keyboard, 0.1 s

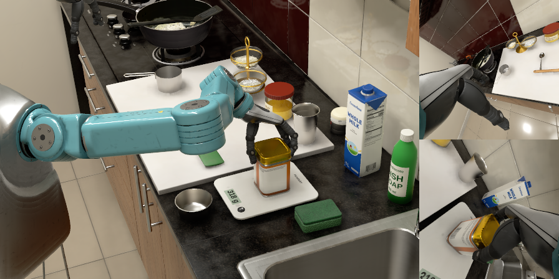R 95 959 1378, 11 94 -32, 95 0 33, 83, tips 15 1 124, 21 105 125, 4 92 125. L -361 742 1670, 0 100 0, -42 0 -91, 96, tips 15 12 123, 21 -106 124, 4 -106 125. Camera 1056, -3 55 83, 100 6 0

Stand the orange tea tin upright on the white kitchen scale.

R> z5 thumb 1 -6 0 middle 0 5 0
